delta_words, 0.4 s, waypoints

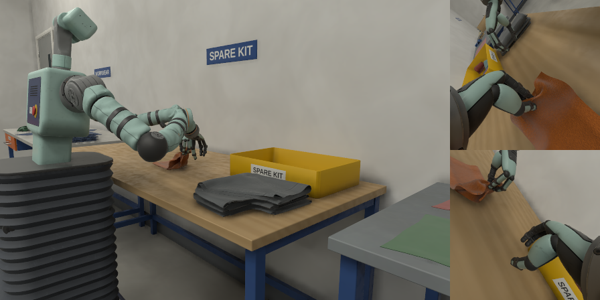R -112 243 1363, 6 99 12, 48 -14 87, 37, tips 13 14 104, 17 64 105, 3 64 105. L -198 264 1551, -5 100 6, -63 -8 77, 4, tips 13 -24 105, 18 -41 105, 2 -42 106. Base. Camera 349, 0 16 99, 100 0 0

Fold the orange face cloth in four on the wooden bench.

R right 0 open 1t500500500i500500500m500501500 L left 15 up 19 away 18 tipnear 3 tipright 3 close 4t504463482i497523487m503514492 B500500500
